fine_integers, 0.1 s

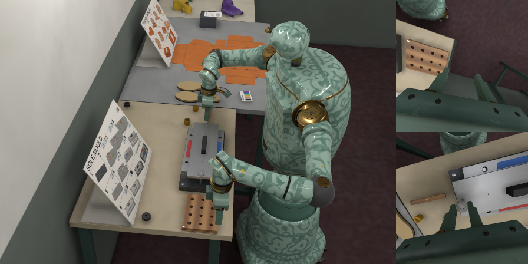R 382 -169 124, 0 0 -100, 22 98 0, 27. L 440 445 172, 1 1 -100, 13 99 1, 59. Base. Camera 674 1403 1262, -13 -78 -61, -99 13 4
38150,-16868,12423,-3459,-31211,67,2677,43986,44503,17238,2047,31255,100,5879,0,0,0

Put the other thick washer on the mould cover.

38244,-16687,12073,-3464,-31201,25,35,43966,44466,17264,2043,31253,89,5879,5,0,1
